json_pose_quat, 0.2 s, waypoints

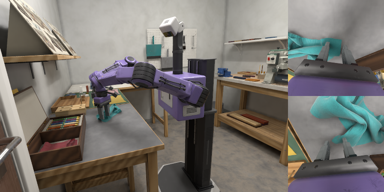R 548 -162 34, -1 2 -100, -14 99 2, 42. L 519 -6 35, -2 -1 -100, 64 76 -2, 42. Base. Camera 487 905 376, -22 -94 -26, -97 24 -5
{"right": {"position": [0.548, -0.162, 0.034], "rotation": [0.002, 0.070, -0.998, -0.011], "gripper": 0.042}, "left": {"position": [0.519, -0.006, 0.035], "rotation": [0.006, -0.343, -0.939, 0.009], "gripper": 0.042}, "base": [0.000, 0.000, 0.000]}

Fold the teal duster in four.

{"right": {"position": [0.548, -0.162, 0.013], "rotation": [0.001, 0.070, -0.997, -0.012]}, "left": {"position": [0.519, -0.006, 0.013], "rotation": [0.005, -0.343, -0.939, 0.009]}}
